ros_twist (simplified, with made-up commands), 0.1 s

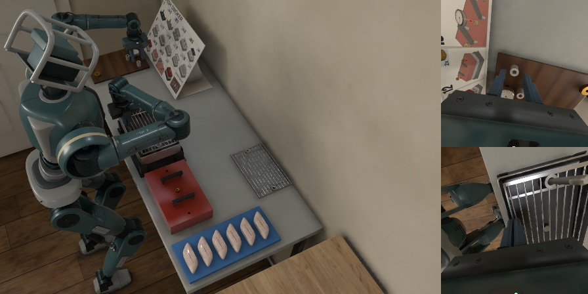R 254 59 925, 2 0 -100, 100 -1 2, 2. L 462 498 859, 0 0 -100, -100 0 0, 36. Base. Camera -24 -1195 2319, 31 55 -78, 89 -46 3

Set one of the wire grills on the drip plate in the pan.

right_twist: {linear: {x: 0.001, y: 0.000, z: -0.007}, angular: {x: 0.00, y: 0.00, z: 0.00}}
right_gripper: {position: 0.000}
left_twist: {linear: {x: 0.000, y: 0.000, z: 0.000}, angular: {x: 0.00, y: 0.00, z: 0.00}}
left_gripper: {position: 0.036}
cmd_vel: {linear: {x: 0.000, y: 0.000}, angular: {z: 0.00}}
